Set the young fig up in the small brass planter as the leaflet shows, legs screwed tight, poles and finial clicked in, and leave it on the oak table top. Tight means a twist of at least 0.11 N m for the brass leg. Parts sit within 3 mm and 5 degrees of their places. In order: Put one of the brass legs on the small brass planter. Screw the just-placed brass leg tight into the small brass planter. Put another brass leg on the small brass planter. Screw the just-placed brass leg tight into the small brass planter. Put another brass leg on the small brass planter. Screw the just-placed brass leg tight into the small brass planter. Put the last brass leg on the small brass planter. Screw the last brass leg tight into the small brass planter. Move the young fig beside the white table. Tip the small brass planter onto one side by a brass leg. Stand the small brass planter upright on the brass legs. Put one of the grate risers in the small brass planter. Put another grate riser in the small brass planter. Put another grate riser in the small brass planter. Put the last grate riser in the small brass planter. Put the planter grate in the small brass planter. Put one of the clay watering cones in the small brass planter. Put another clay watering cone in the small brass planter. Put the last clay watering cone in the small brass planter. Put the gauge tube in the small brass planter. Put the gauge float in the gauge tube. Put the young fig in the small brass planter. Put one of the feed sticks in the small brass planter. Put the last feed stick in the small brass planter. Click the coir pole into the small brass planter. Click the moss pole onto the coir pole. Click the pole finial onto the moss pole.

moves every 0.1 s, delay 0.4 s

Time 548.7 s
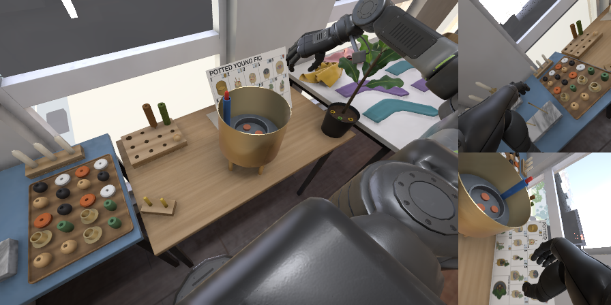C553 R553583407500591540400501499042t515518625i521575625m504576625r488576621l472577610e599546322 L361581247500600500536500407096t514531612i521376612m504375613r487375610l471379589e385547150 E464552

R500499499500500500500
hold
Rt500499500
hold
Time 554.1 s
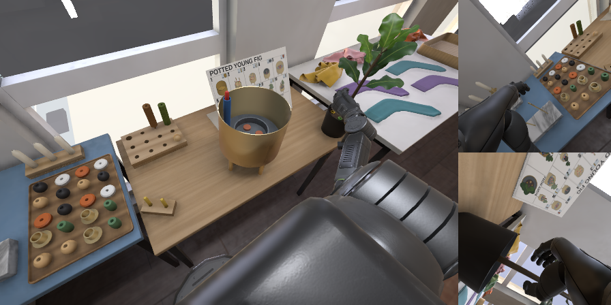C553 R621619409573517567432500574039t515519624i521574625m504574625r488575621l472577610e570619291 L361581247500600500536500407096t514531612i521376612m504375613r487375610l471379589e385547150 E464552

R498501502
hold
hold
R499499501
hold
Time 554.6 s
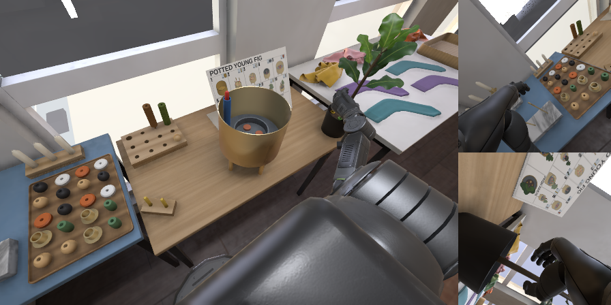C553 R621619409573517567432500574039t515519624i521574625m504574625r488575621l472577610e570619291 L361581247500600500536500407096t514531612i521376612m504375613r487375610l471379589e385547150 E464552

hold
R506501507t500505500i500496500m500496500r500496500l500497500
R512502514m500495500r500495500l500496500
R515503518500499500500t500505500i500496500m500495500r500495500
R514503516t500505500i500496500m500495500r500495500l500496500
R509501510t500504500i500496500m500495500r500495500l500496500
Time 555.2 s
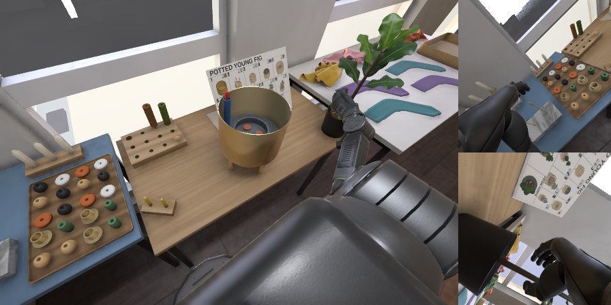C553 R620619410573517567432500574039t515519624i521574625m504574625r488575621l472577610e570619291 L361581247500600500536500407096t514531612i521376612m504375613r487375610l471379589e385547150 E464552

R502500504t500504500i500496500m500495500r500495500l500495500
Rt500505500i500496500m500495500r500495500l500495500
Ri500496500m500495500r500495500l500494500
Rt500504500i500496500m500495500r500495500l500494500
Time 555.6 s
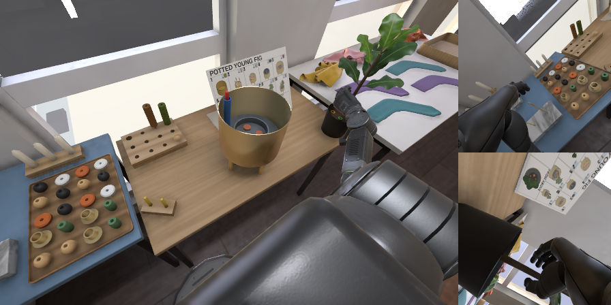C553 R627621416572517567432500573026t515526625i521568625m504567625r488568621l472572610e578612296 L361581247500600500536500407096t514531612i521376612m504375613r487375610l471379589e385547150 E464552

Rt500505500i500496500m500495500r500495500l500494500
Rt500505500i500496500m500495500r500495500l500494500
Rt500500499i500496500m500500499r500498500l501494500
Rt500500499i500495500r500501500l501494500
